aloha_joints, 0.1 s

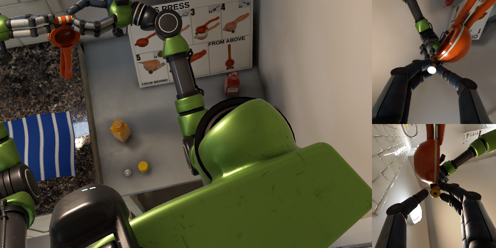R joints 21 13 99 86 -53 -147, 634 -198 488, 27 92 28, -96 26 7, 21, tips 0 -20 146, 12 19 147, -12 18 147. L joints -14 44 77 44 -85 -114, 654 -137 506, -31 -92 -23, 78 -11 -61, 4, tips 0 11 144, 12 -12 146, -12 -9 146. Torso joints 819. Base. Camera 8 -57 1347, 26 -20 -94, -61 -79 0
[-0.241, 0.771, 1.343, 0.767, -1.486, -1.981, 0.04, 0.000, 0.011, 0.144, 0.012, -0.012, 0.146, -0.012, -0.009, 0.146, 0.370, 0.222, 1.720, 1.505, -0.929, -2.567, 0.17, 0.000, -0.020, 0.146, 0.012, 0.019, 0.147, -0.012, 0.018, 0.147, 0.819, 0.000, 0.000, 0.000]

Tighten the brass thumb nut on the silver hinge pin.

[-0.244, 0.792, 1.324, 0.735, -1.549, -1.894, 0.00, 0.000, -0.007, 0.135, 0.012, 0.004, 0.139, -0.012, 0.007, 0.139, 0.365, 0.212, 1.704, 1.607, -0.877, -2.741, 0.17, 0.000, -0.020, 0.146, 0.012, 0.019, 0.147, -0.012, 0.018, 0.147, 0.819, 0.000, 0.000, 0.000]
